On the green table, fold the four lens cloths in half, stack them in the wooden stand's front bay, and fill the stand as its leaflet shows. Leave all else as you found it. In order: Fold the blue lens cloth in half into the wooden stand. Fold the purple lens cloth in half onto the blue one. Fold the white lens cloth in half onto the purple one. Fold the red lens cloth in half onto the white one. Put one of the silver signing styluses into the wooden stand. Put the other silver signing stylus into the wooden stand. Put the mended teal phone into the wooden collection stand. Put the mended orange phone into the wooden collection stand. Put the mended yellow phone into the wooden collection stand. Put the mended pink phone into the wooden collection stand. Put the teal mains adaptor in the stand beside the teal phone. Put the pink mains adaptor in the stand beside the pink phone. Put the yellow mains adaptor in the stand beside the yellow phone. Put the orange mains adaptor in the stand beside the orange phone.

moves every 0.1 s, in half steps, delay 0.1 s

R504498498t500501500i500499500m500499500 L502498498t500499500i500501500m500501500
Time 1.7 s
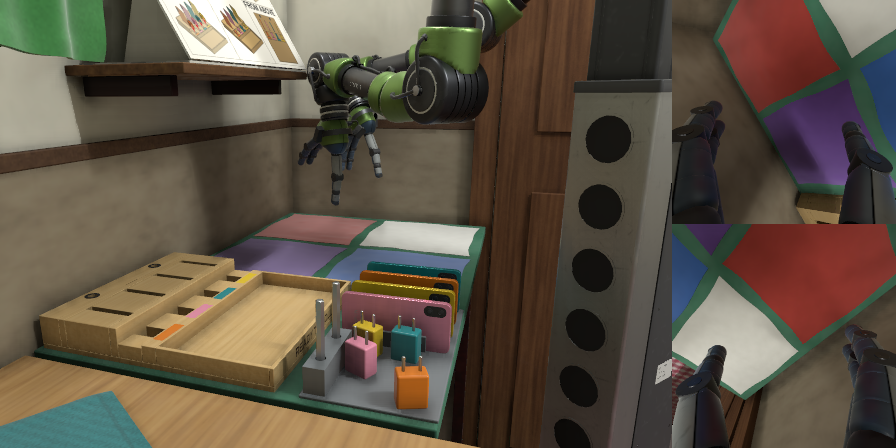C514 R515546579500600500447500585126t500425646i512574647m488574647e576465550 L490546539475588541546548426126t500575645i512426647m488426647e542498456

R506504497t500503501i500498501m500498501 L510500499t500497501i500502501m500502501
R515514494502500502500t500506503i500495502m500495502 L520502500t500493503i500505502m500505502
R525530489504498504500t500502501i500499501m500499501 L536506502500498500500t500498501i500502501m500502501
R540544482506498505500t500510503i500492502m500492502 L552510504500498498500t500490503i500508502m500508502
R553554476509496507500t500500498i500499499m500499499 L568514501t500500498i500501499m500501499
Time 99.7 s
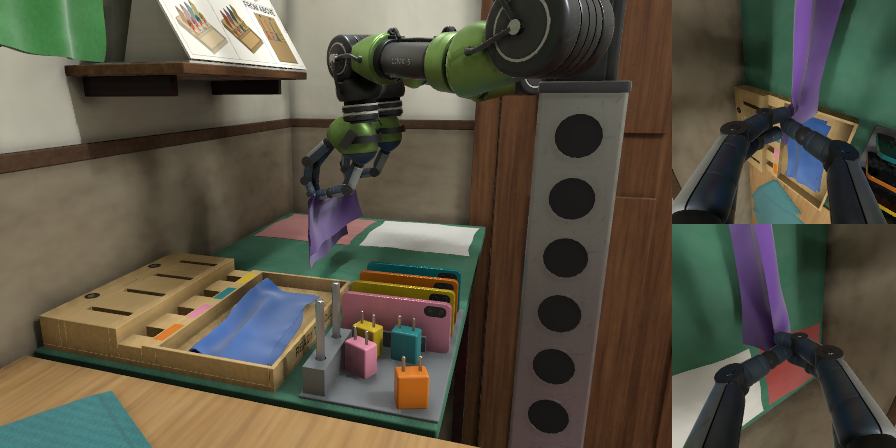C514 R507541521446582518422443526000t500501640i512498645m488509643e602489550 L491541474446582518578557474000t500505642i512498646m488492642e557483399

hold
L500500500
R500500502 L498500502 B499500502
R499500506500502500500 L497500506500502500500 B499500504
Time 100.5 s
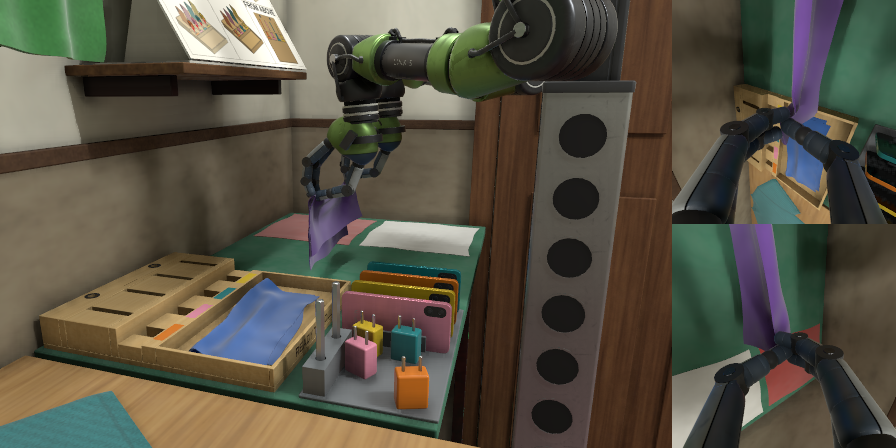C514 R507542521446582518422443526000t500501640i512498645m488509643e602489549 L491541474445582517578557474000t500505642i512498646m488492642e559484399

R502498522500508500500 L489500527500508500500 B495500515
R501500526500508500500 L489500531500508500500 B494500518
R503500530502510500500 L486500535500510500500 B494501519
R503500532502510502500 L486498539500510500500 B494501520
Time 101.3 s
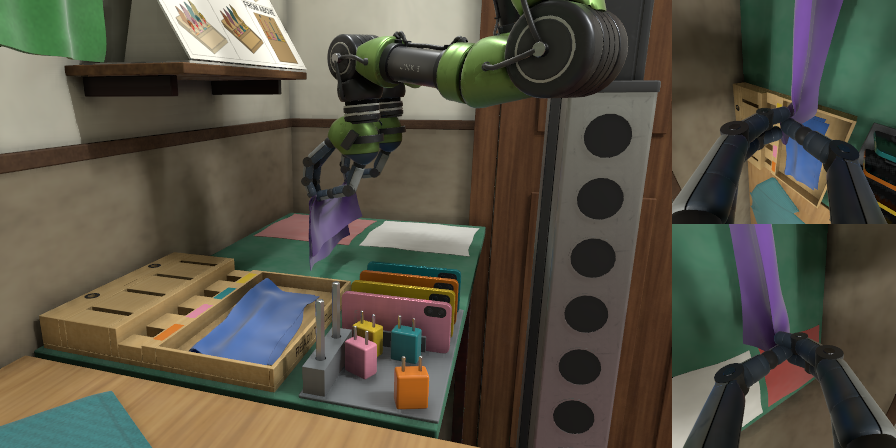C514 R507541520446582517422443525000t500501640i512498645m488509643e603488547 L491541473445582517578557475000t500505642i512498646m488492642e565489403

R504500539500512500500 L483500544500512500500 B493501523
R502500538500512500500 L481498546500512500500 B492501523
R500500536500512500500 L481498544500512500500 B492501523
R502500536502514500500 L483498542500512500500 B493501523
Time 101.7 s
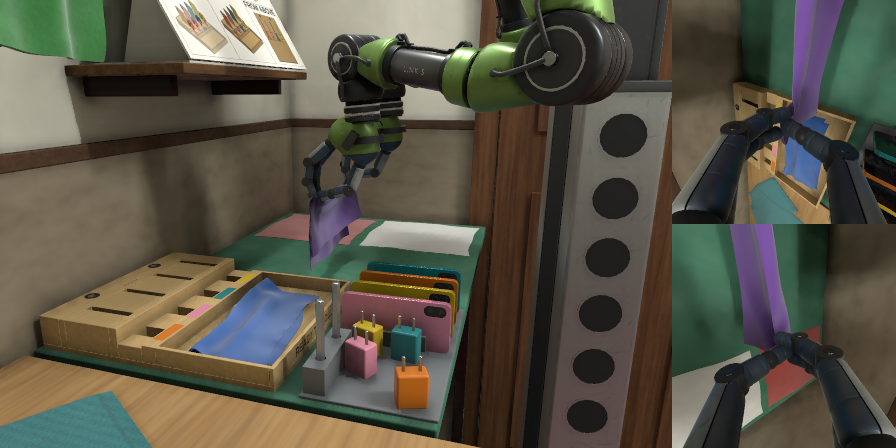C514 R507542520446582517422443525000t500501640i512498645m488509643e604487545 L492541473445582517578557475000t500505642i512498646m488492642e568491406

R502500534502512500500 L484500540500512500500 B493501522
R501500532502512500500 L484500538500512500500 B493501520
R501498530500510500500 L484500536500510500500 B494501518
R501498528500510500500 L486500533500510500500 B495500517
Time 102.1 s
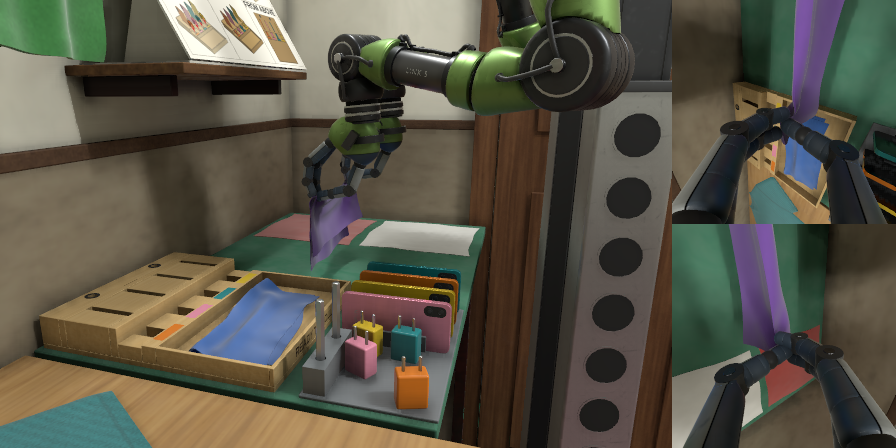C514 R507542520446582518422443525000t500501640i512498645m488509643e604487543 L492541473445582517578557475000t500505642i512498646m488492642e570492408

R501500526500508500500 L487500531500508500500 B495500515
R501500524500508500500 L489498527500508500500 B496501513
R502500520 L491498523 B497501511
R500498514500506500500 L492498517500506500500 B497500509
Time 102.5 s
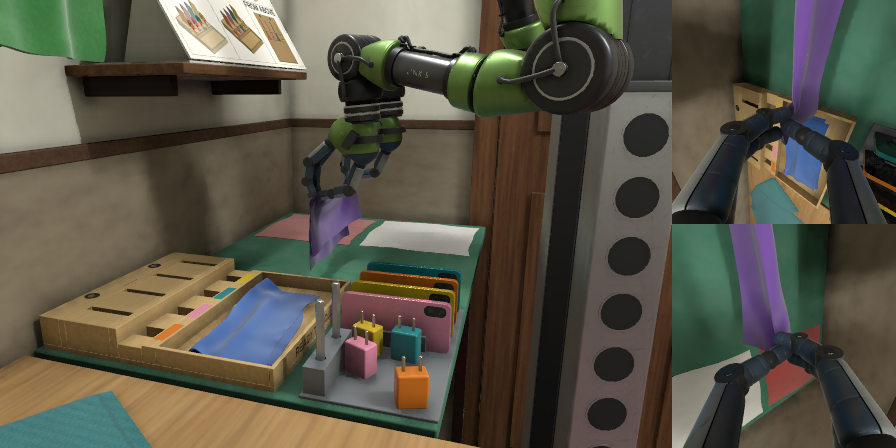C514 R507542520446582518422443525000t500501640i512498645m488509643e605486542 L491541473445582517578557475000t500505642i512498646m488492642e571493410

R499498510 L493500511 B497500506
L497500510 B499500503
R502500504
hold
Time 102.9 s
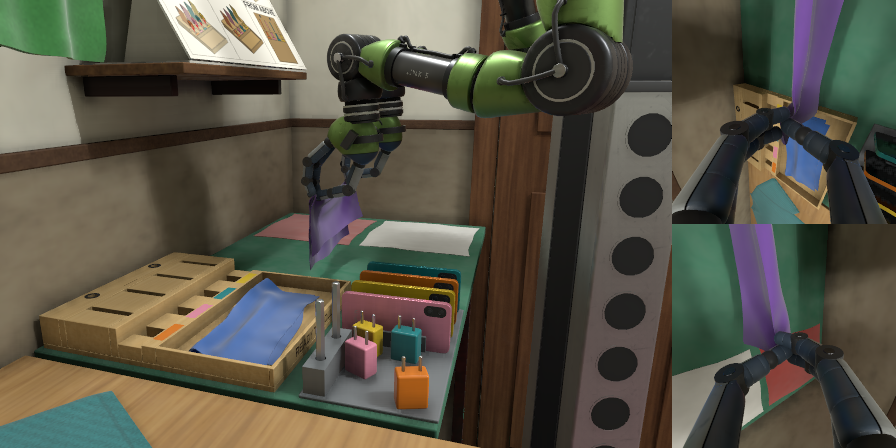C514 R507541521446582518422443526000t500501640i512498645m488509643e605486541 L491541474446582517578557474000t500505642i512498646m488492642e571493411

L498500500
hold
hold
hold
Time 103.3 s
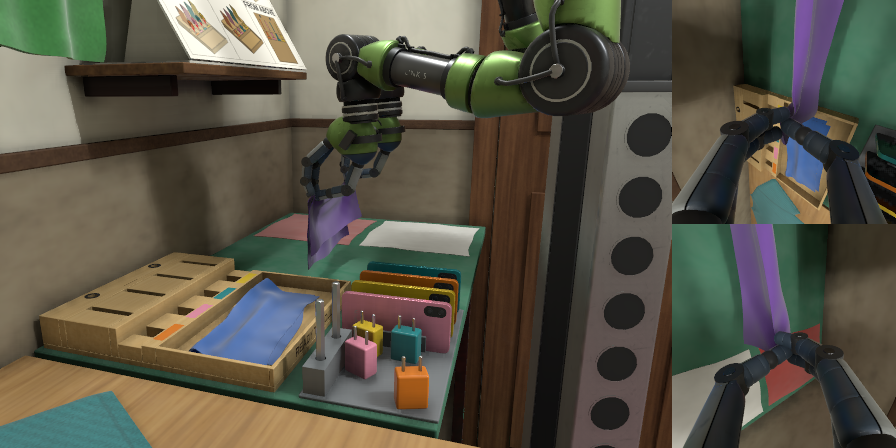C514 R507542521446582518422443526000t500501640i512498645m488509643e605486541 L491542474446582517578557474000t500505642i512498646m488492642e571493411

R499498490 L499498490
R494494477 L494496477
R488492459 L490492459
R484488442 L484490442
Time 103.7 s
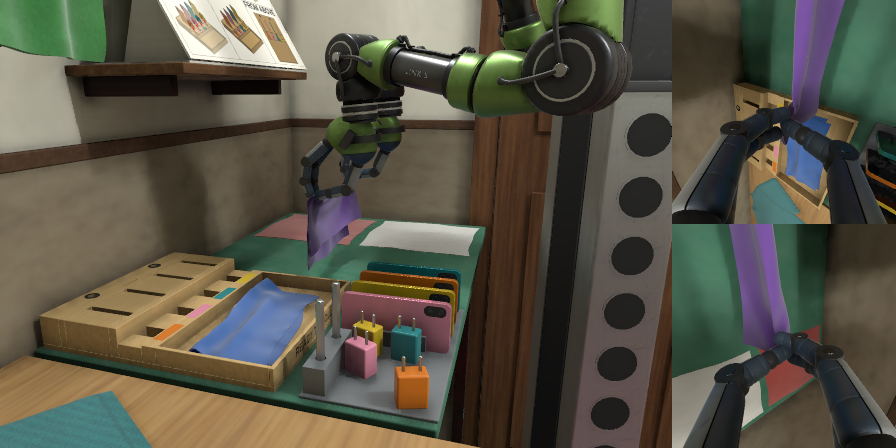C514 R506541518446582518422443526000t500501640i512498645m488509643e603487542 L490541471446582517578557474000t500505642i512498646m488492642e572493411

R480488425 L480488427
R477486413 L479488415500502502500
R476490407500500502500 L478490407
R476492403 L476492405
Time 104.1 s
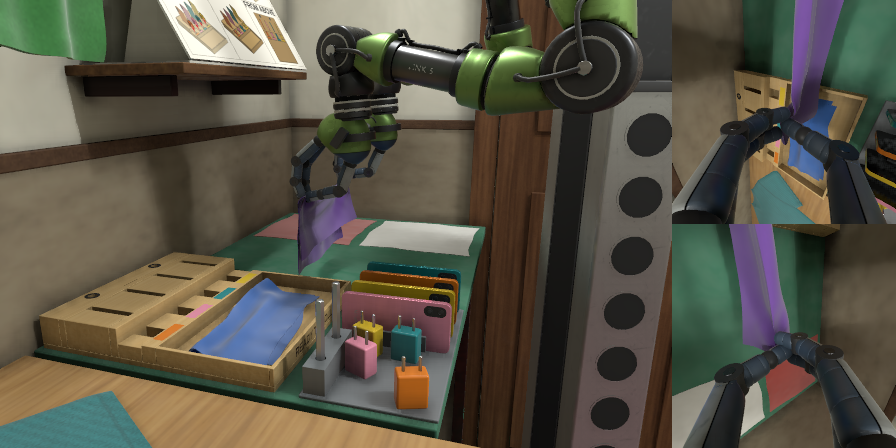C514 R502539505446582518422443526000t500501640i512498645m488509643e592490544 L486539459446582518578557474000t500505642i512498646m488492642e578493411

R476496403 L476496403500500500500
R475498401 L476496403
R475498401 L477498401t500482490
R477498399 L477498399
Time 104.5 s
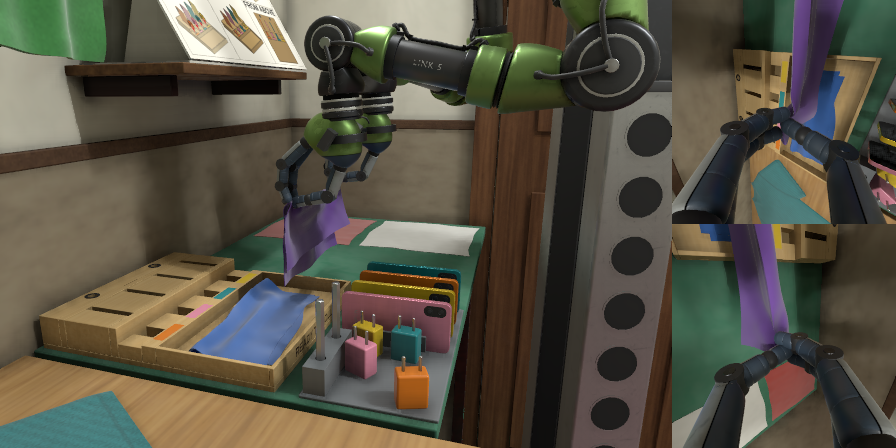C514 R498539489445581519423442526000t500501640i512498645m488509643e580493539 L482539443446582519578557474000t500505642i512498646m488492642e581492414

R479498399 L479500399
R481498399 L481500399m500509496
R482498402 L482500402
R484500404 L484500404
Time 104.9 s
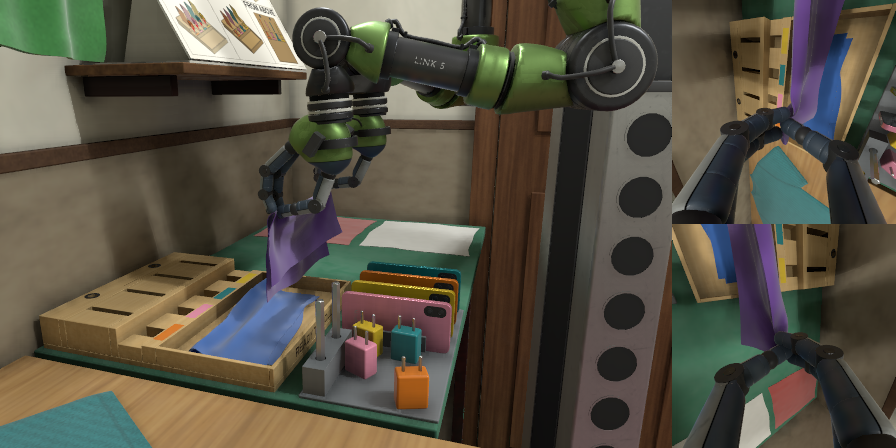C514 R494539473445582519423442526000t500501640i512498645m488509643e569494530 L478539427446582519578557474000t500505642i512498646m488492642e581492419

R490504406498500498500 L488502406
R496508409 L496508409498498500500
R503518418498500496500 L505518416498498498500
R510524427498500496500 L512526427496498496500
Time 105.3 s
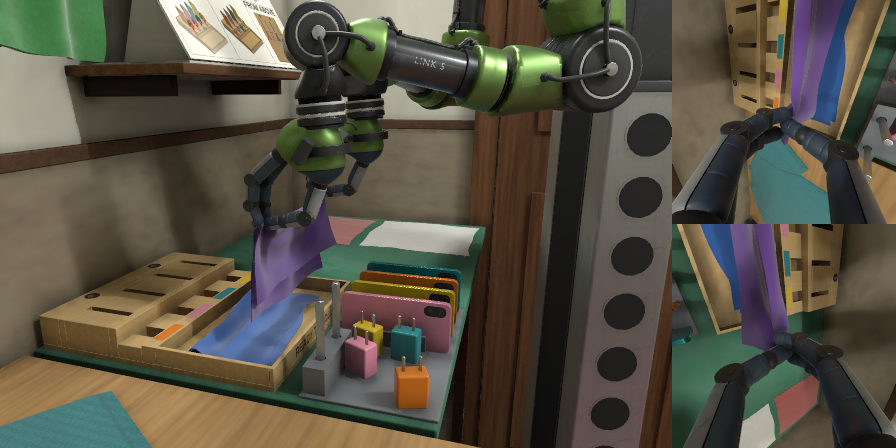C514 R492540458446582519422443526000t500501640i512498645m488509643e562493520 L477540412446582519578557474000t500505642i512498646m488492642e578493422

R514526441498500496500 L514526441
R515522457496500496500 L513522457496500496500
R511514475 L509512475
hold
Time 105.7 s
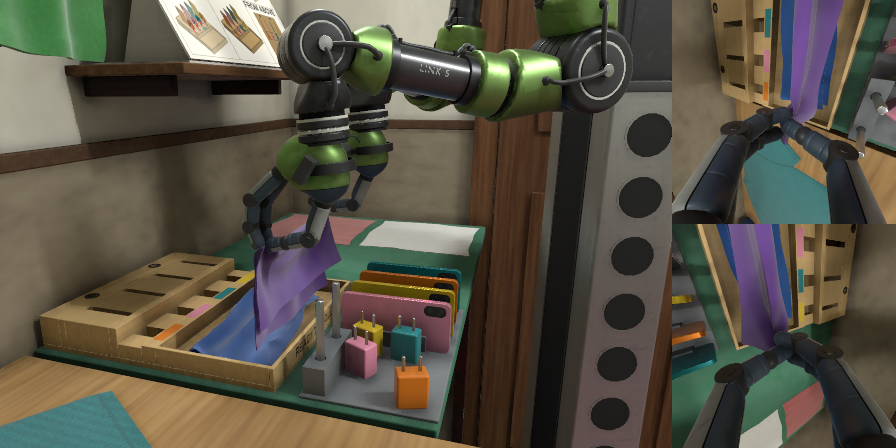C514 R494544450448584518421445527000t500501640i512498645m488509643e559493515 L478544403448584518579555473000t500505642i512498646m488492642e576493423

hold
L504500500
hold
hold
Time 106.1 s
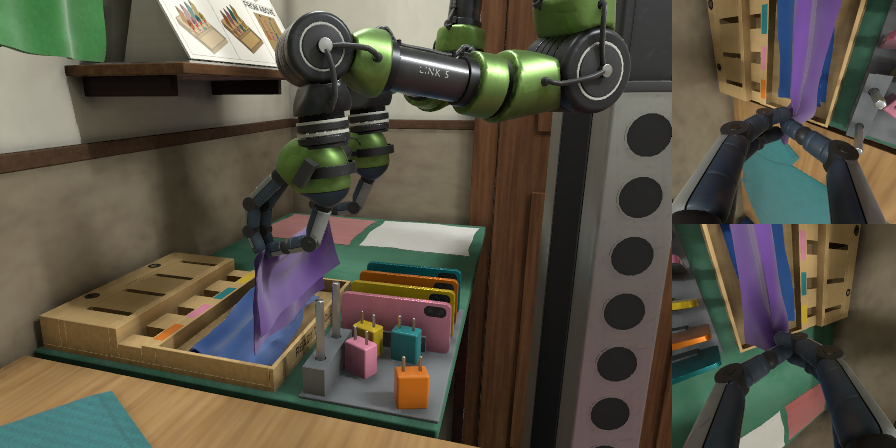C514 R494544449448584517421446527000t500501640i512498645m488509643e559492515 L479545403448584517580554473000t500505642i512498646m488492642e576493423

hold
hold
hold
hold
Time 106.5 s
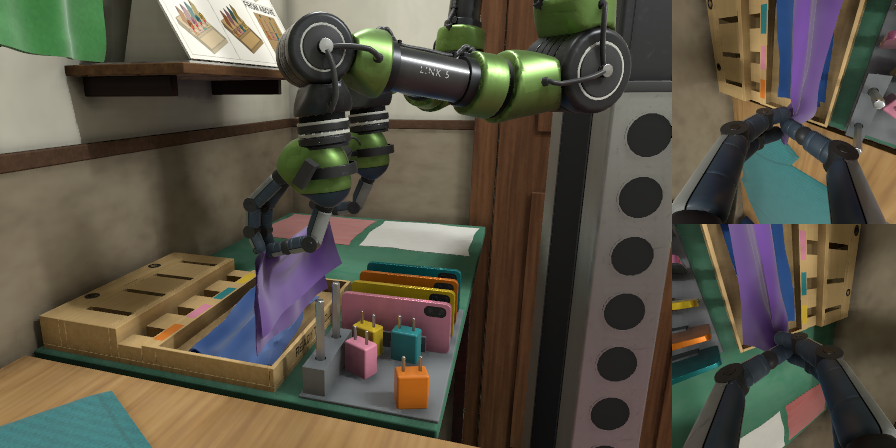C514 R494544449448584517421446527000t500501640i512498645m488509643e559492515 L479545403448584517580554473000t500505642i512498646m488492642e576493423

hold
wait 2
R502502502 L504500500
R502506502 L508504501
R502512502500500498500 L512510499
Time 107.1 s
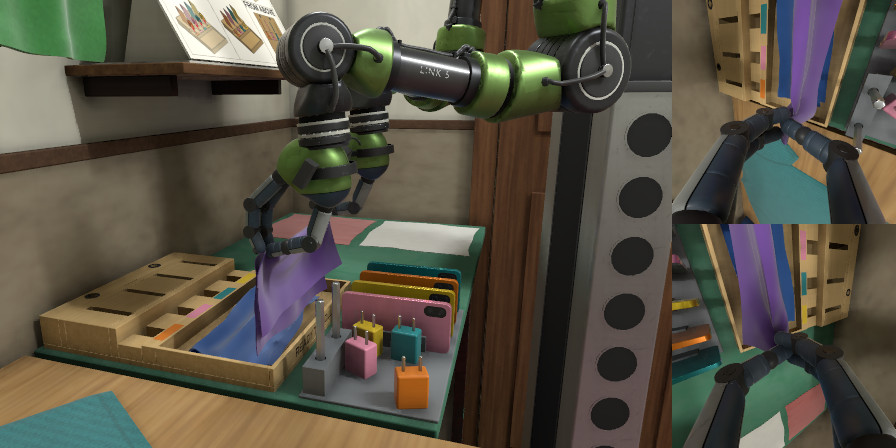C514 R494545449448584517421446527000t500501640i512498645m488509643e559492515 L479545403449584517580554473000t500505642i512498646m488492642e576493424

R500518504 L514516500500500498500
R500522504498498498500 L512522499
R498528504498498496500 L508526501498500496500
R498530504 L504530502498500496500
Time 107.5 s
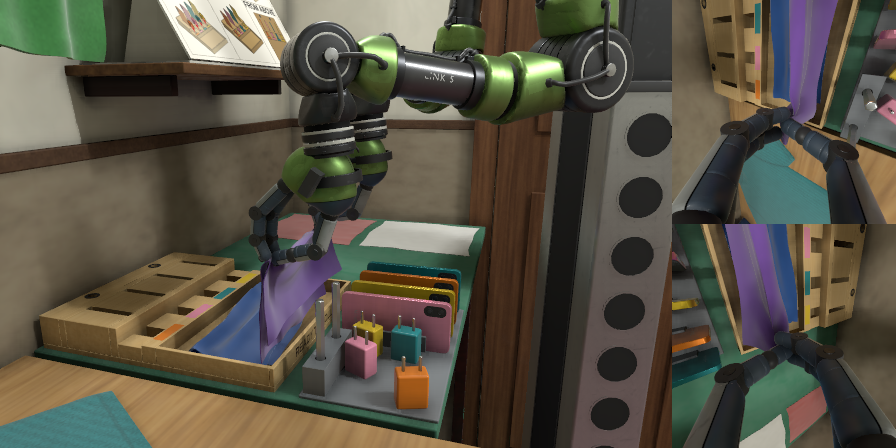C514 R494548450450585517420447527000t500501640i512498645m488509643e558492515 L481548402450585517580553473000t500505642i512498646m488492642e577493424

R498532504498500496500 L498532502498500496500
R498532504498500496500 L496532504498500496500
R496530504498500496500 L494530503498500496500
R491528505498500496500 L491528505498500496500
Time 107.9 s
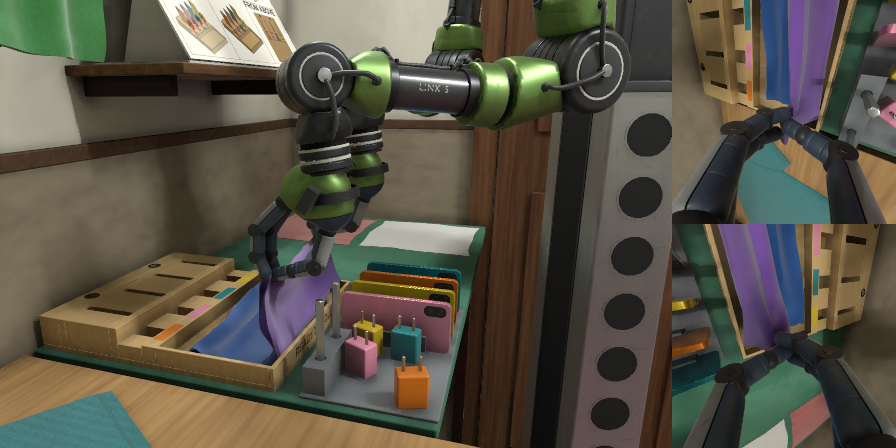C514 R493554450452586516418449527000t500501640i512498645m488509643e558492514 L480554403452586517582551473000t500505642i512498646m488492642e575493423

R489528507498500496500 L487526507498500496500
R485526506498500496500 L483524508498500496500
R483524508 L479524510
R481522508498500498500 L479522510498500498500
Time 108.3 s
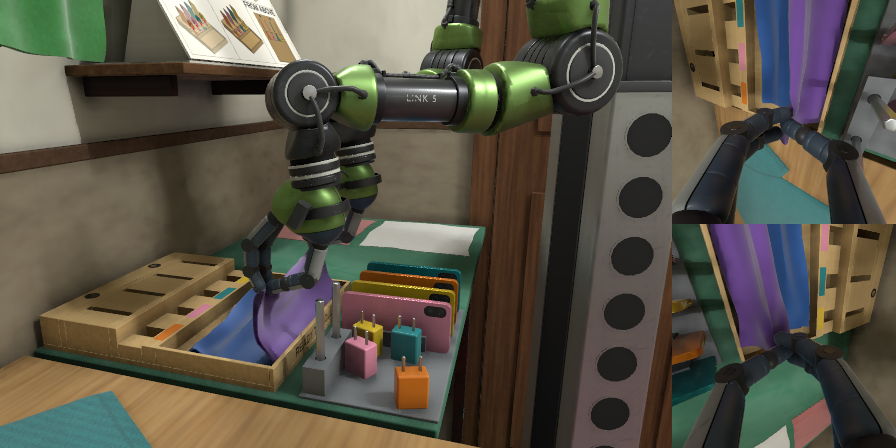C514 R490558451454587516417451527000t500501640i512498645m488509643e556492513 L477558404454587516583549472000t500505642i512498646m488492642e572494422

R479522510498500498500 L477522510498500498500
R479522510498500498500 L477522510
R479522510498500496500 L477522510498500496500
R479522510498500496500 L477520510
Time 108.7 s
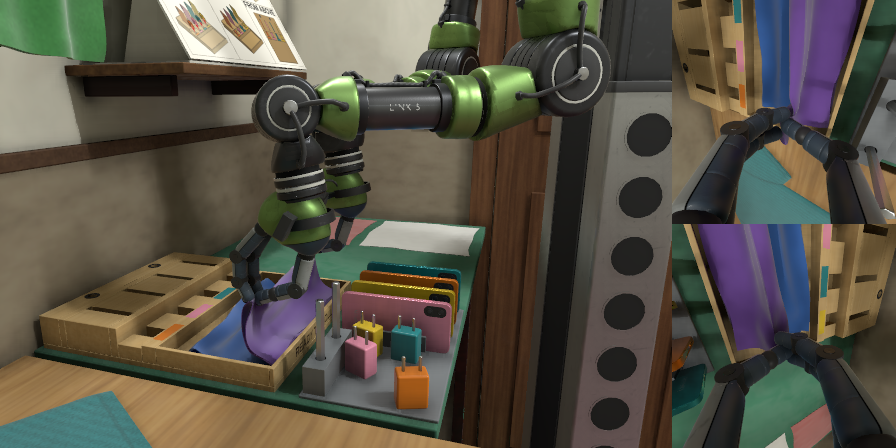C514 R487562452455588515416453528000t500501640i512498645m488509643e554491512 L473562405455588515584547472000t500505642i512498646m488492642e567494420

R479520508498500496500 L477520510498500496500
R479522510498500496500 L477520510498500496500
R479520510498500496500 L477520510498500496500
R479520510498500496500 L477520510498500496500
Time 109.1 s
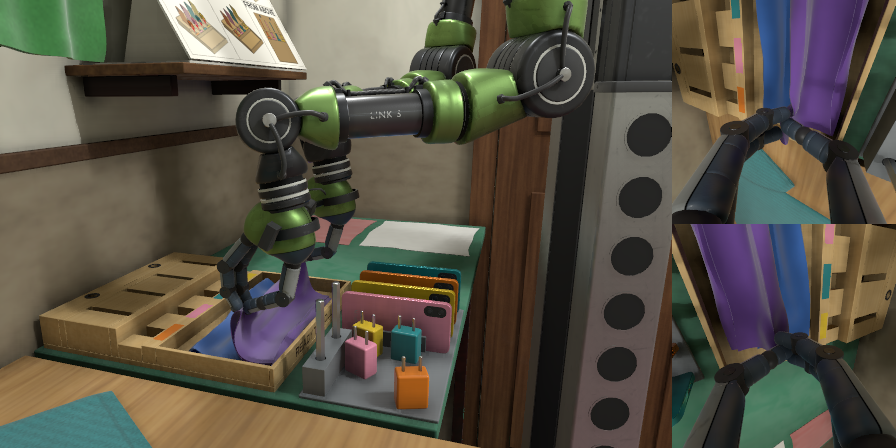C514 R483566453458589515415455528000t500501640i512498645m488509643e551491511 L469566406457589515585545472000t500505642i512498646m488492642e562494419

R479520510498500496500 L477520510498500496500
R477520510496500496500 L477520510498500496500
R477520510 L475518509498500496500
R477518510498500496500 L477518510498500496500
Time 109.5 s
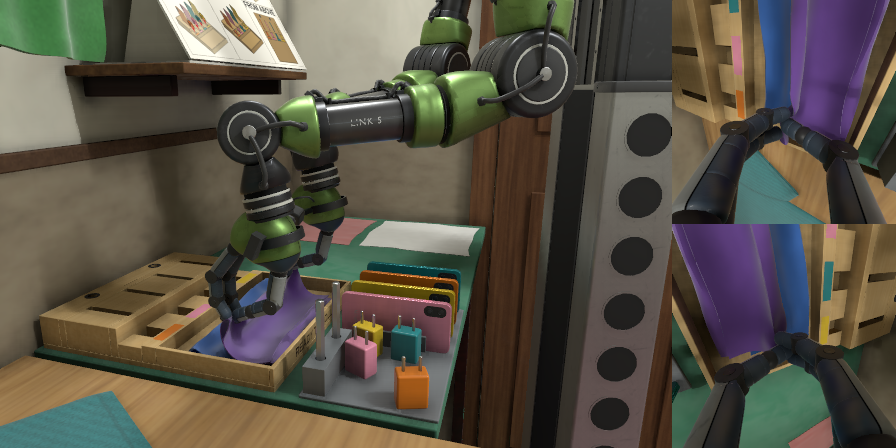C514 R479569455460591513414458529000t500501640i512498645m488509643e548490510 L465569408460590514586543471000t500505642i512498646m488492642e556494418

R479518510498500496500 L475518509498500496500
R479518510498500496500 L477520510498500496500i500522488
R477520510498500496500 L475518511498500496500
R477520510 L477518512
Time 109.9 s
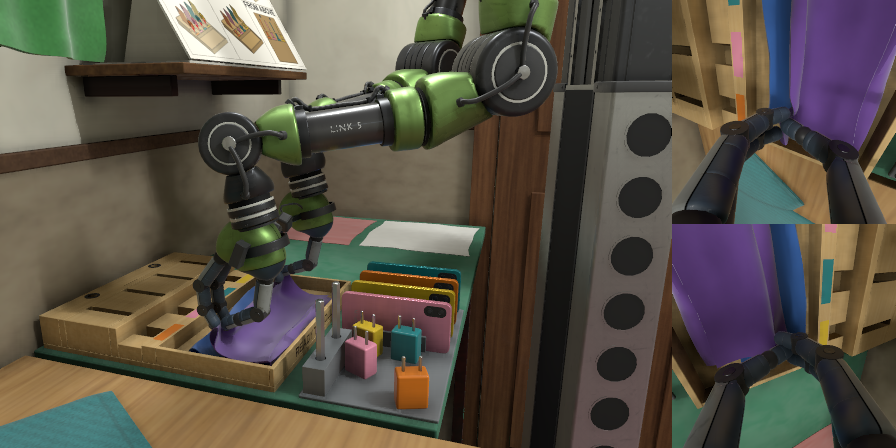C514 R475573456462592513413460529000t500501640i512498645m488509643e544488508 L461573409462592513587540471000t500505642i512498646m488492642e550493418

R479520510498500496500 L477518510498500496500
R479516510 L479516510
R483516508 L479514508
R485512506 L483512508
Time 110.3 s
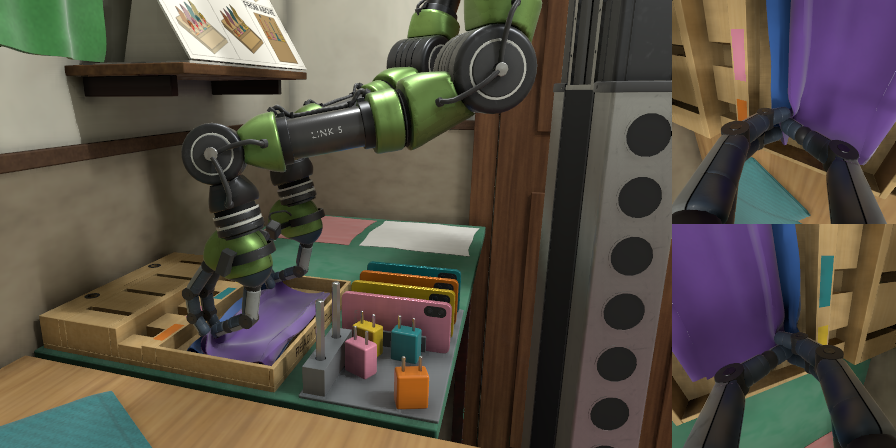C514 R472576457464592512412462529000t500501640i512498645m488509643e540486506 L457576410464592512588538471000t500505642i512498646m488492642e544492417

R489508505 L487508505
R495504506500500498500
L498500502
hold
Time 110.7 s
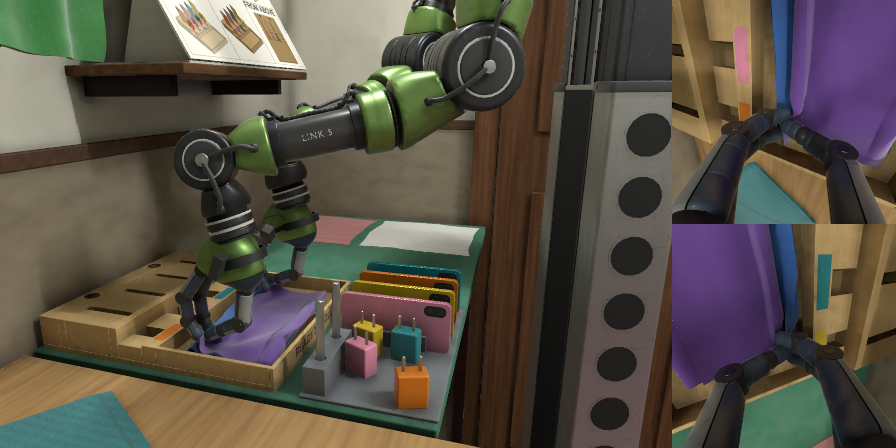C514 R470577458464593512412462529000t500501640i512498645m488509643e538485505 L455577411464592512588538471000t500505642i512498646m488492642e542492417

L502500502
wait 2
R504494500500500502500 L504494500
R506486501 L506486501
R510478499500500504500 L510476499500500502500
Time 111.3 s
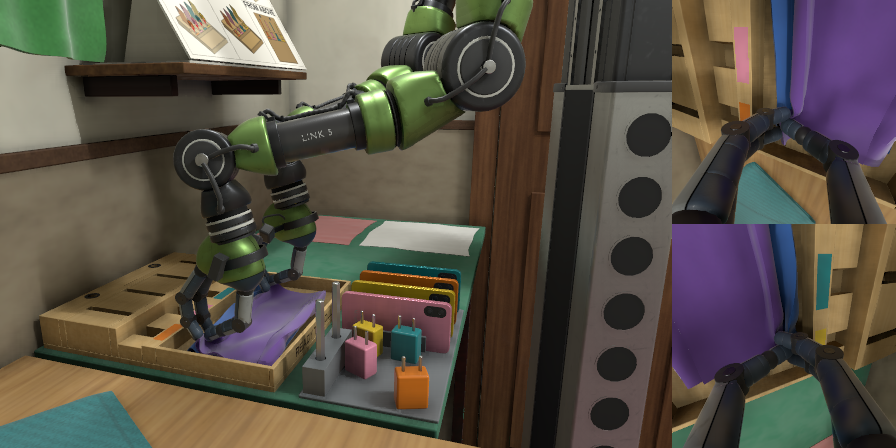C514 R470577458464593512412462529000t500501640i512498645m488509643e538486505 L456576411464592512588538471000t500505642i512498646m488492642e543492417

R514468498501500506500 L512468497500500504500
R519460496501500506500 L519460496501500506500
R523454494501500506500 L523456496501500506500
R525452495501500508500 L525452495501500506500
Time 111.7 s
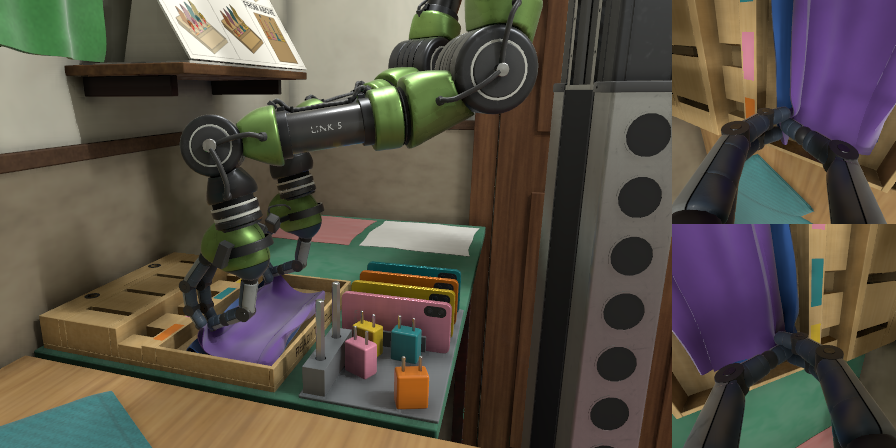C514 R473571457461591513413459529000t500501640i512498645m488509643e543488508 L458571410462591513587541471000t500505642i512498646m488492642e548493418

R527452495503500508500 L527452495501500506500
R527452495503500508500 L527452493501498506500
R529452493501500508500 L529454493501498508500
R531454493501500506500 L531454491503500508500
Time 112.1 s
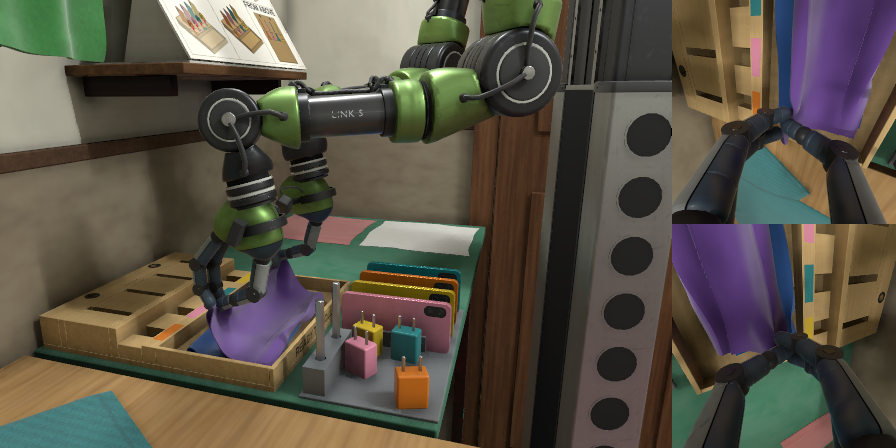C514 R477563456457589514415455528000t500501640i512498645m488509643e548490511 L462563409458590513585544472000t500505642i512498646m488492642e555494418

R531456491501500506500 L531454491
R533456492503500506500 L533454490503500506500
R533458492503500508500 L535456490501500506500
R535458490 L537458490501500508500
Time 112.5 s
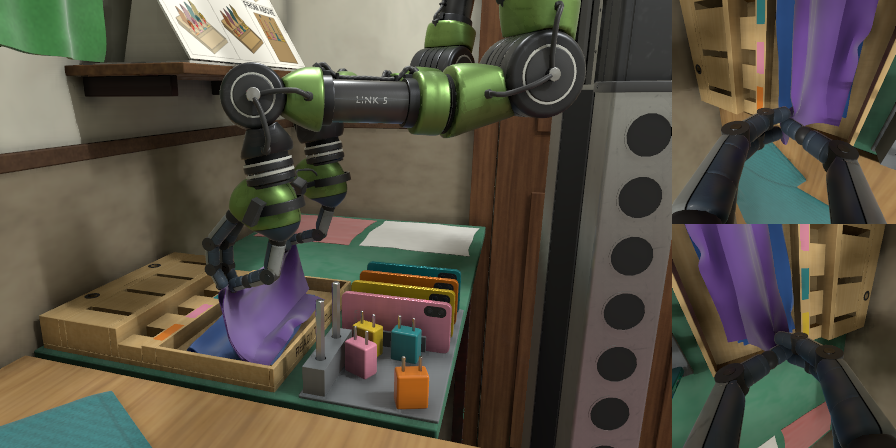C514 R481556454454588515417452528000t500501640i512498645m488509643e552491512 L467556407455588515584548472000t500505642i512498646m488492642e562494419

R535460492503500506500 L539460490501500506500
R537460490501500506500 L539460490501500506500
R537462490501500506500 L539462490501500506500
R540464488501500506500 L541464488501500506500
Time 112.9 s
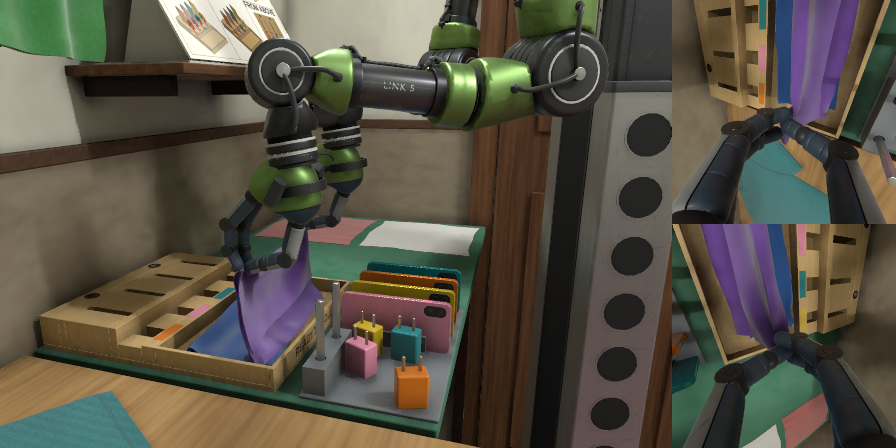C514 R487550452451586516419448527000t500501640i512498645m488509643e556492514 L473550405452586516582551473000t500505642i512498646m488492642e569494421

R540466488 L541466488501500506500
R540470488502500504500 L541468488502500504500
R537474492 L537472490502500504500
R531480493502500502500 L531478491
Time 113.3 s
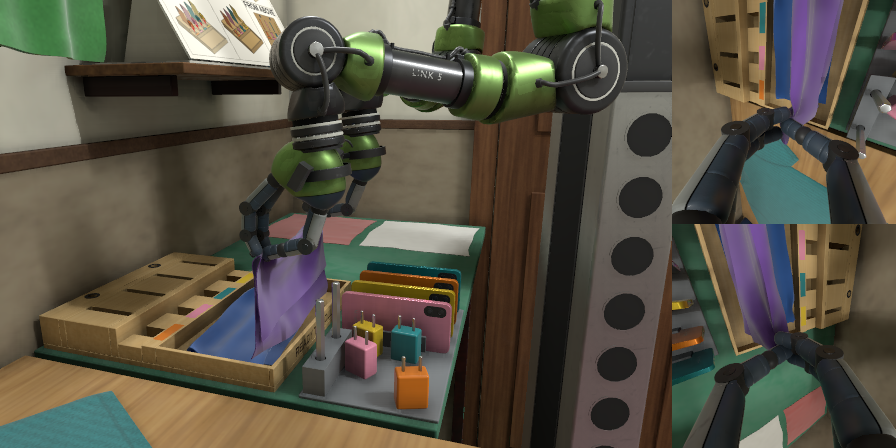C514 R493545450449584516420446527000t500501640i512498645m488509643e558492515 L479545403449585517580553473000t500505642i512498646m488492642e576493423

R523484494 L523484494
R514490498 L514490498
R508494499
hold
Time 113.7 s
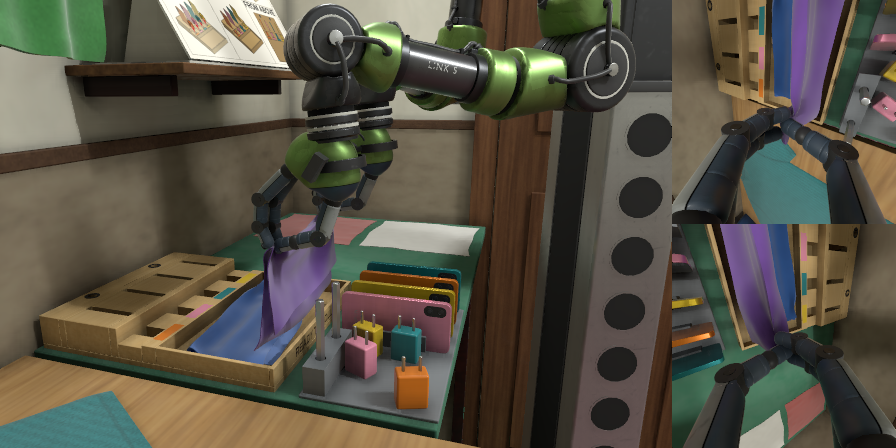C514 R496543449448584517420446526000t500501640i512498645m488509643e559493515 L482543402449584517580554473000t500505642i512498646m488492642e578493424

hold
hold
hold
hold
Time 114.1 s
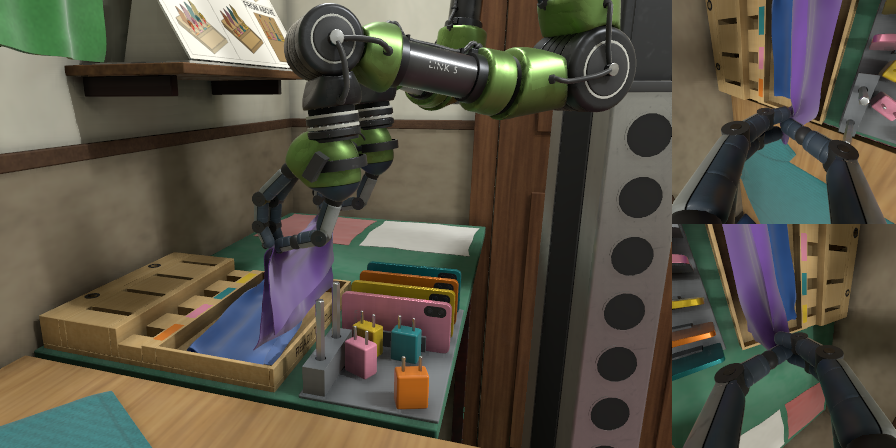C514 R496543449448584517420446526000t500501640i512498645m488509643e559493515 L482543402449584517580554473000t500505642i512498646m488492642e578493424

L504498502
hold
hold
hold
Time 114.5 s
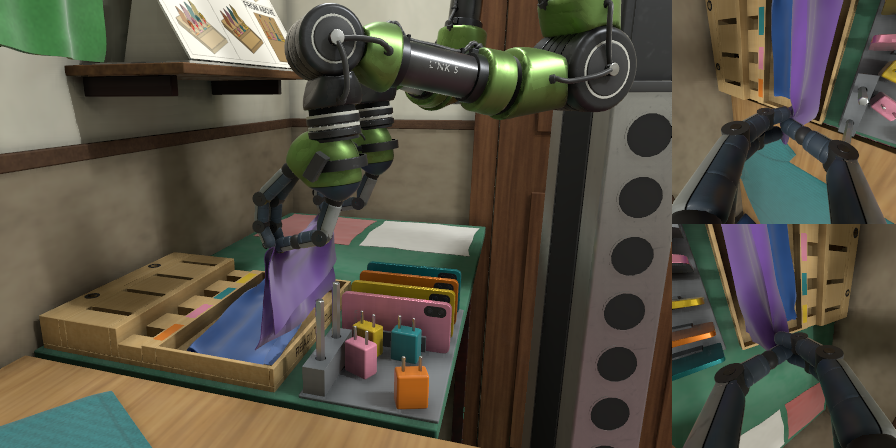C514 R496543449448584517420446526000t500501640i512498645m488509643e559493515 L482543402449584517580554473000t500505642i512498646m488492642e578493424

hold
R506502501 L506500501
R510504499498502498500 L512504499500500498500
R516508500498502496500 L519508496498500496500
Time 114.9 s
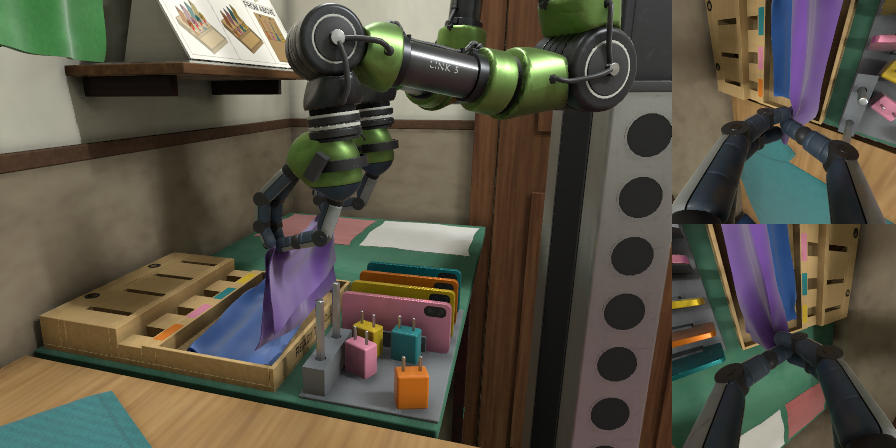C514 R496543449449584517420446527000t500501640i512498645m488509643e559493515 L482543402449584517580554473000t500505642i512498646m488492642e578493425

R518512498499500494500 L521512494
R516516498499500494500 L519516496499500494500
R512520499499500494500 L512520497499500494500
R504526500497500494500 L504524500
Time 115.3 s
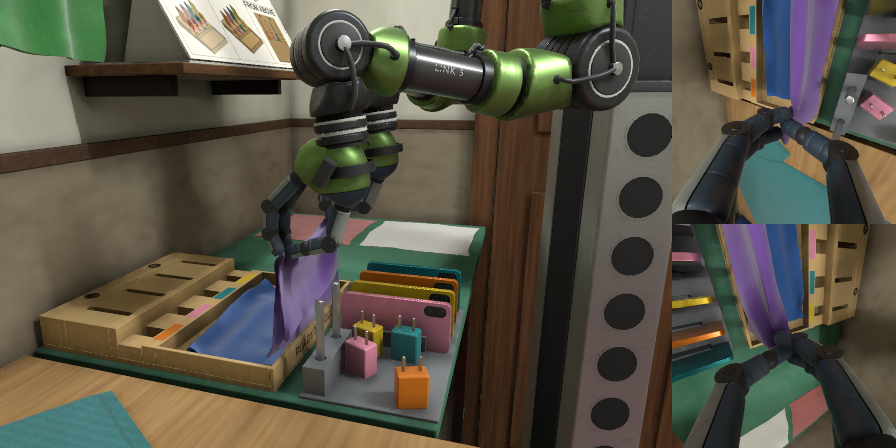C514 R499546448452586516419449527000t500501640i512498645m488509643e559493516 L485546401452586516582551473000t500505642i512498646m488492642e579492425

R496528504 L494528503498500496500
R489526505 L487526507
R485522508498500498500 L481522508498500498500
R481516510 L479516510498500498500
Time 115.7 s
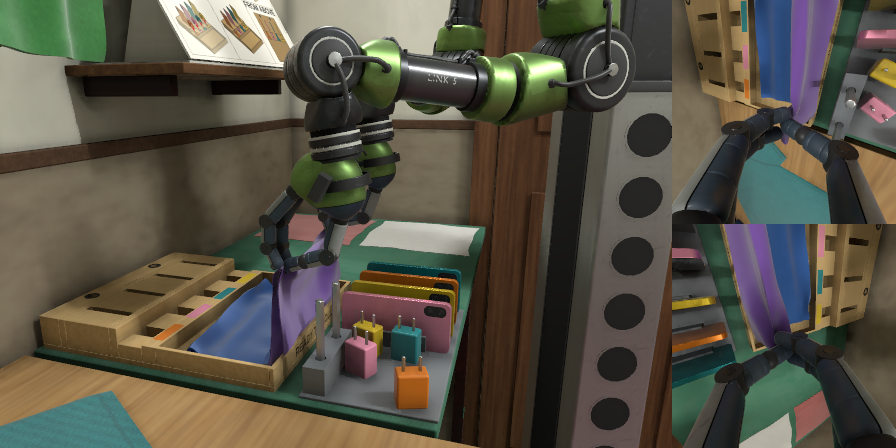C514 R497550449454587515417451528000t500501640i512498645m488509643e559493515 L483550402454587516583549473000t500505642i512498646m488492642e577493424

R477512510498500498500 L473510511498500498500
R473510511 L470508513
R470510513500500498500 L468508513
R470510513500500498500 L468510513500500498500
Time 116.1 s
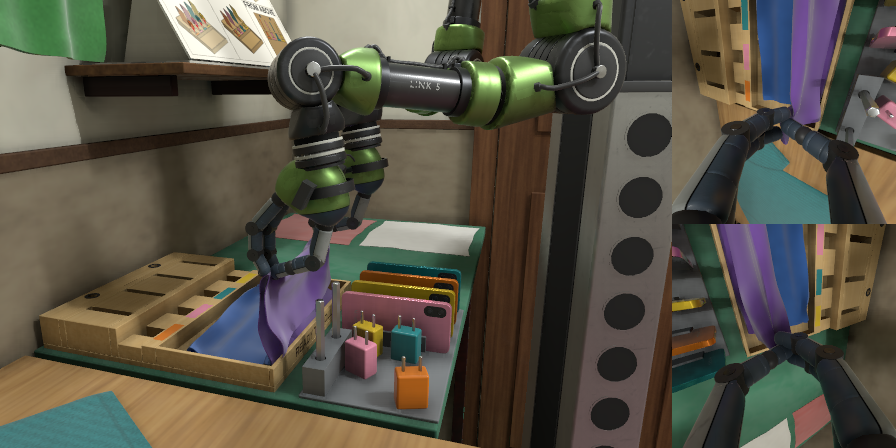C514 R493552450455588515417452528000t500501640i512498645m488509643e557492515 L478552403455588515583548472000t500505642i512498646m488492642e573494422

R473510511 L471510511
R475512511 L473512511
R477516510498500498500 L477514510498500498500
R477518510 L477518510
